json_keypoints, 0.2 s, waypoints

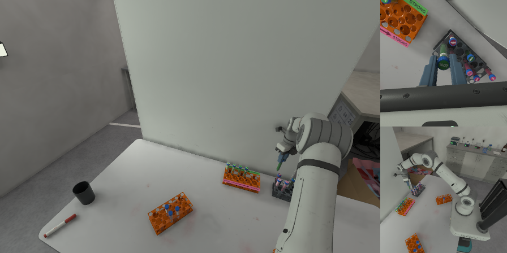R 703 -213 224, 0 -1 -100, 53 -85 1, 19. Base. Camera 11 165 872, 81 14 -57, 18 -98 0
{"arm": {"points": [702.3, -211.9, 344.3, 692.2, -195.9, 224.2, 713.0, -229.2, 224.5]}, "base": [0.0, 0.0, 0.000]}

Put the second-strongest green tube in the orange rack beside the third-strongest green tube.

{"arm": {"points": [711.7, -155.4, 344.0, 702.6, -141.6, 223.9, 721.4, -170.5, 224.1]}}
